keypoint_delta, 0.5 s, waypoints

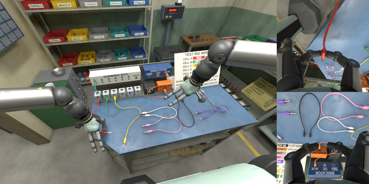R 252 477 411, -8 98 19, -93 -1 -37, 20, tips 0 -20 129, 23 99 133, 0 18 131, -23 102 129. L -191 604 252, 35 93 -11, 4 10 99, 7, tips 0 15 128, 23 -87 141, 0 -10 130, -23 -87 141. Base. Camera 1515, 0 72 69, 100 0 0

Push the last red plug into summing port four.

R500501501503499501494499498t500500500i500504496m500499500r500500500 L521435556474506518492507536t500486492i500502501m500521485r500505502 B500500500
